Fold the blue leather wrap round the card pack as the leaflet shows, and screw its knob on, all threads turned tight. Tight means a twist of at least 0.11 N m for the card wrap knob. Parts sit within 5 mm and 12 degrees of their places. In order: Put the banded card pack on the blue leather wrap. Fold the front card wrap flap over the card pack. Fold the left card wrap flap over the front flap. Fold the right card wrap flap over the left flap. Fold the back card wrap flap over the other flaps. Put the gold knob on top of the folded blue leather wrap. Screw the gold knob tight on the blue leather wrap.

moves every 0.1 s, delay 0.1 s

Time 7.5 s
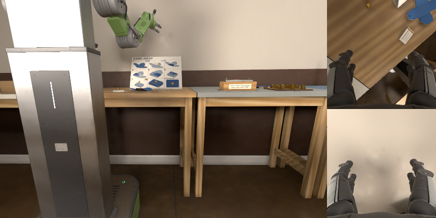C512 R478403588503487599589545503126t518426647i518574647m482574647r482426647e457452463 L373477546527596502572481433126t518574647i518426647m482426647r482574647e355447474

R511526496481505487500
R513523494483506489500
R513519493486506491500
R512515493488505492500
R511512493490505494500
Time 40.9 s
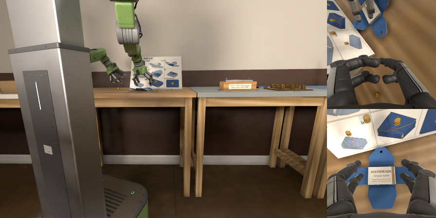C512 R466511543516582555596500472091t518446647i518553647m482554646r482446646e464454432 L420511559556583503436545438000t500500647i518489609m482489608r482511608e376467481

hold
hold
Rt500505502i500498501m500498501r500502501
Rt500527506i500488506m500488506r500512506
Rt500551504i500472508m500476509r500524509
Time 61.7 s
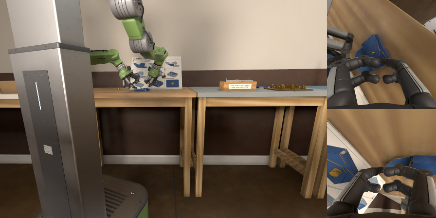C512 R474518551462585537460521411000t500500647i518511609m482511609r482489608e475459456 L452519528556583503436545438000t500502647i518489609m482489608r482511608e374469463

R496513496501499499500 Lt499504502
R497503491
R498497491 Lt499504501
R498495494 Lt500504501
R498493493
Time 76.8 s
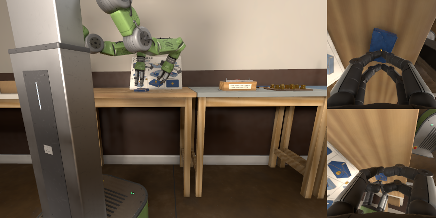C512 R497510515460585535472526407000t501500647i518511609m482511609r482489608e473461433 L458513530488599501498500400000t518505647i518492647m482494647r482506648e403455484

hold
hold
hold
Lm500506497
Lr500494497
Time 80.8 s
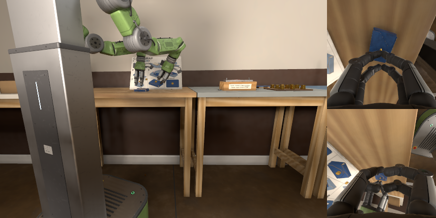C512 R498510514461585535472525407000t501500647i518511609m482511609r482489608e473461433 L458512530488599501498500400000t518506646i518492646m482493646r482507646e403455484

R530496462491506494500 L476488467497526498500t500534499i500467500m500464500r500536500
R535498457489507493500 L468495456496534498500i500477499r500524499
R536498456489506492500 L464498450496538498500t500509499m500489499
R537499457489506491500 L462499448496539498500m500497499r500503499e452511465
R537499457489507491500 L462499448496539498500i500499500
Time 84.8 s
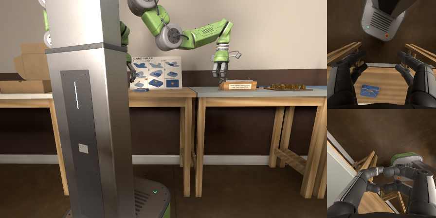C512 R576508460500600500448500415000t501500647i518511609m482511609r482489608e507461430 L446505473500600500400500502070t518543646i518457647m482457647r482543647e372458458

R499515499e500516500 L499515499e500515500
R499518500e500519500 L499518500e500518500
R500521500e500520500 L499521500e500520500
R500523500e500521500 L500524500e499521500
R500525499e499522500 L500525500e499522500
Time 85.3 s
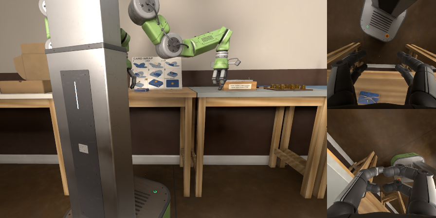C512 R576517460500600500448500415000t501500647i518511609m482511609r482489608e507470430 L446515473500600500400500502070t518543646i518457647m482457647r482543647e372467458

R500523500e500523500 L499523500e500523500
R499521500e500523500 L499521499e500523500
R499521500e500523500 L500522499e500523500
R499523499e500523500 L500524500e500523500
R500522499e500522500 L499523500e500522500
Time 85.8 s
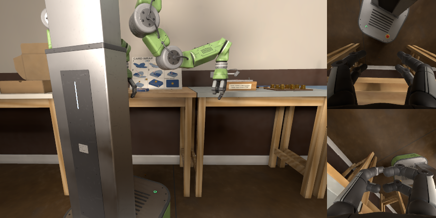C512 R576530460500600500448500415000t501500647i518511609m482511609r482489608e507483430 L446527473500600500400500503070t518543646i518457647m482457647r482543647e372479458

R500522500e500522500 L499522500e500522500
R500521500e500522500 L499521500e500522500
R500522500e500522500 L500522500e500522500
R499521500e500522500 L500521499e500522500
R499521500e500522500 L500521499e500522500
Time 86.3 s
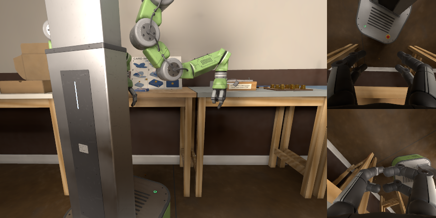C512 R576542460500600500448500415000t501500647i518511609m482511609r482489608e507495430 L446540473500600500400500503070t518543646i518457647m482457647r482543647e372491458

R500522499e500522500 L499522500e500522500
R500521499e500522500 L499522500e500522500
R500521500e500522500 L500522500e500522500
R499521500e500522500 L500521500e500522500
R499522500e500522500 L499522500e500522500
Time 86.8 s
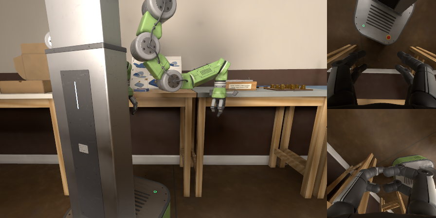C512 R576554460500600500448500415000t501500647i518511609m482511609r482489608e507506430 L446551473500600500400500503070t518543646i518457647m482457647r482543647e372503458

R500521500e500522500 L499521499e500522500
R500522500e500522500 L500522499e500522500
R500521499e500522500 L500521500e500521500
R499521499e500522500 L500522500e500521500
R500520500e500521500 L499521500e500522500
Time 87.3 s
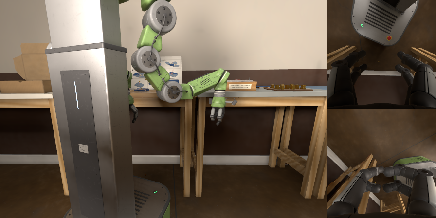C512 R576566460500600500448500415000t501500647i518511609m482511609r482489608e507518430 L446563473500600500400500503070t518543646i518457647m482457647r482543647e372515458

R500521500e500521500 L500521500e500522500
R499522500e500522500 L500522500e500521500
R499522500e500522500 L499522499e500522500
R500521500e500522500 L499521499e500522500
R500521499e500522500 L500521500e500522500
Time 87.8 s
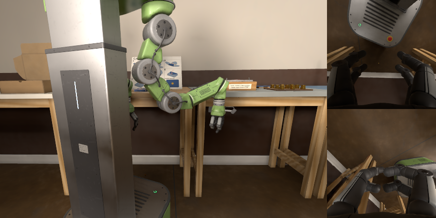C512 R576578460500600500448500415000t501500647i518511609m482511609r482489608e507530430 L446575473500600500400500503070t518543646i518457647m482457647r482543647e372526458

R500522499e500522500 L500522500e500522500
R499521500e500521500 L500521500e500522500
R499520500e500521500 L499521500e500521500
R500520500e500521500 L499520500e500521500
R500521500e500521500 L500521500e500521500
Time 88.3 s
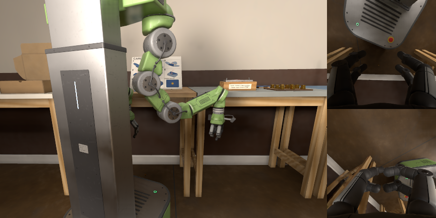C512 R576589460500600500448500415000t501500647i518511609m482511609r482489608e507542430 L446587473500600500400500503070t518543646i518457647m482457647r482543647e372538458

R500520500e500521500 L500521500e500521500
R500520500e500521500 L500521500e500521500
R500520500e500521500 L500520499e500521500
R500518500e500520500 L500518499e500520500
R499516500e500519500 L499516500e500519500
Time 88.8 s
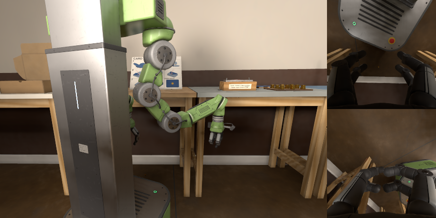C512 R576600460500600500448500415000t501500647i518511609m482511609r482489608e507553430 L446598473500600500400500502070t518543646i518457647m482457647r482543647e372549458

R500512500e500516500 L499513500e501517500
R500509499e500511500 L500509500e501512500
R500506499e500506500 L500506500e500506500
Re500504500
hold
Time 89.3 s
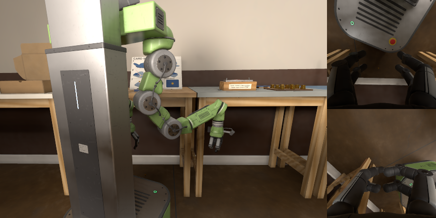C512 R576606460500600500448500415000t501500647i518511609m482511609r482489608e507560430 L446604473500600500400500503070t518543646i518457647m482457647r482543647e372557458

hold
hold
R499501500 L500502500
R499505500e500504500 L500505500e500505500
R500511500e500510500 L500511499e500511500
R500517500e500516500 L500517499e500516500
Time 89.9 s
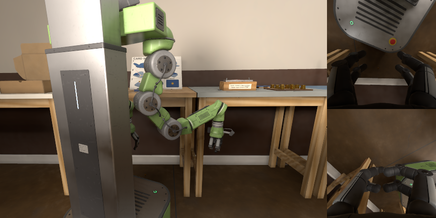C512 R576608460500600500448500415000t501500647i518511609m482511609r482489608e507561430 L446605473500600500400500503070t518543646i518457647m482457647r482543647e372558458

R500521500e499519500 L500522500e499518500
R500522500e499520500 L500522500e499519500
R500521500e499520500 L499521500e499520500
R499520500e500520500 L499520500e500520500
R499520499e499521500 L500520500e500520500
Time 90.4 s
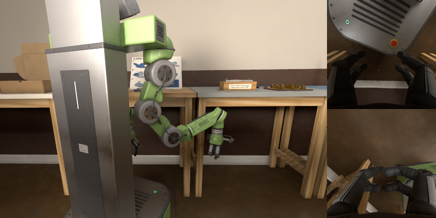C512 R576618460500600500448500415000t501500647i518511609m482511609r482489608e507571430 L446616473500600500400500503070t518543646i518457647m482457647r482543647e372567458

R500519499e500520500 L500519500e500520500
R500519500e500520500 L500520500e500520500
R500519500e500520500 L500519500e500520500
R500520500e500520500 L500520500e500520500
R500519500e500519500 L500519500e500520500
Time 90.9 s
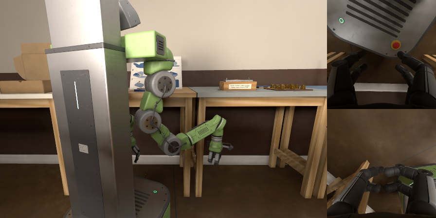C512 R576629460500600500448500415000t501500647i518511609m482511609r482489608e507582430 L446627473500600500400500503070t518543646i518457647m482457647r482543647e372578458

R499519500e500519500 L499520499e500519500
R499519500e500520500 L500520499e500519500
R500519500e500520500 L500519500e500519500
R500518500e500519500 L500518500e500519500
R500518500e500518500 L499518500e500519500
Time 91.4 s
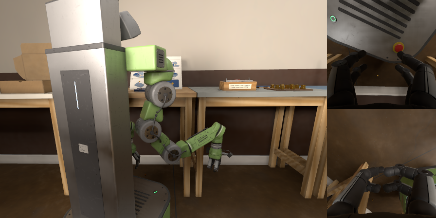C512 R576640460500600500448500415000t501500647i518511609m482511609r482489608e507592430 L446637473500600500400500503070t518543646i518457647m482457647r482543647e372589458

R500518500e500519500 L500518500e500519500
R500518499e500519500 L500518500e500519500
R500515499e500518500 L500516500e500518500
R500510500e501514500 L500510500e501515500
R500504500 L500504500
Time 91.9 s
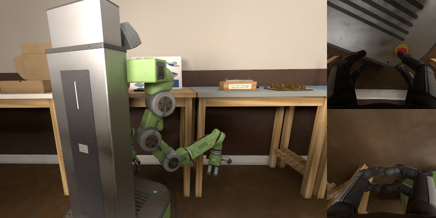C512 R576649460500600500448500415000t501500647i518511609m482511609r482489608e507602430 L446647473500600500400500502070t518543646i518457647m482457647r482543647e372599458

Re500502500 Le500502500
hold
hold
R504496500 L501500515500493500500t500494500i500505500m500505500r500494500
R509491500 L503499531500486500500t500489500i500511500m500511500r500489500
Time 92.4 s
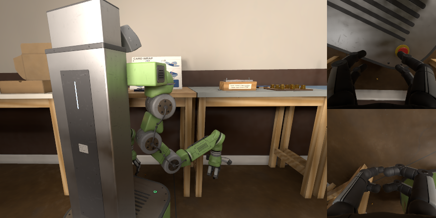C512 R576650460500600500448500415000t501500647i518511609m482511609r482489608e507604430 L446648473500600500400500502070t518543646i518457647m482457647r482543647e372601458

R514486500 L505499543500480500500t500488500i500512500m500512500r500488500
R518482500 L507498551500477500500t500497500i500503500m500503500r500497500
R520480500 L507498555501476500500t500493499i500511498m500511498r500489498
R521478500 L506497556501475500500t500498500i500503500m500503500r500498500
R520479500 L506498555501475500500t500496499i500506499m500506499r500495499
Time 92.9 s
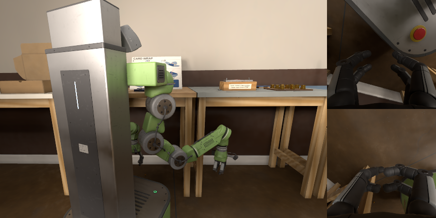C512 R585642460500600500448500415000t501500647i518511609m482511609r482489608e515600432 L450647498500600499407500463043t518530646i518471646m482471646r482529646e389603452

R519480500 L507499555501475500500t500487497i500519495m500518495r500482495e535506527
R516483500 L507502555501474500500t500497500i500505500m500504500r500496500
R511488500 L507506555501474500500t500503502i500495502m500496502r500504502
R505493499 L507512553502474500500
L507518551502474500500t500503501i500494501
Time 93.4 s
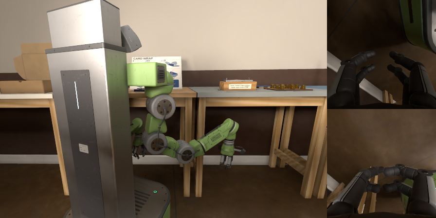C512 R593633460500600500448500415000t501500647i518511609m482511609r482489608e524594435 L454649528500600499434499425034t518526646i518476646m482476646r482525646e408605467

L506523549501474500500
L506528547501474500500m500499500
L507531545502474500500
L507532544502475500500
L507532544502475500500
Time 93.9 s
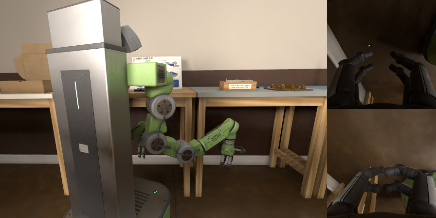C512 R593633460500600500448500415000t501500647i518511609m482511609r482489608e524594435 L458664553499600499476499403039t518528647i518472647m482472647r482528647e418605486

L507531542502476499500
L505527537502479499500
R500499500 L504522530502483500500
L503512517501490500500
L502504506501496499500
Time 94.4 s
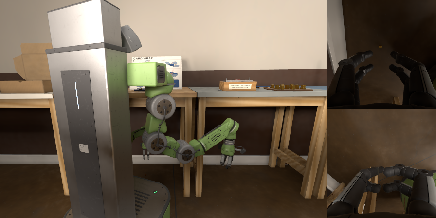C512 R593633460500600500448500415000t501500647i518511609m482511609r482489608e524594435 L461678572499600499513499401039t518528647i518472647m482472647r482528647e426600504

hold
L500500499501500500500
hold
hold
hold
L501500501
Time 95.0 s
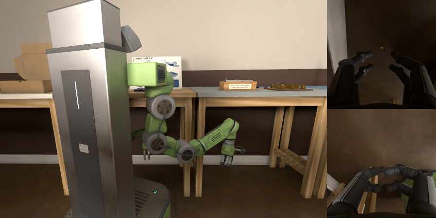C512 R593633460500600500448500415000t501500647i518511609m482511609r482489608e524594435 L461678572500600500515500401039t518528647i518472647m482472647r482528647e427600505

R500499500
hold
hold
hold
R500501500e500501500 L500501500e500505500
R500506500e500506500 L500506500e500510500
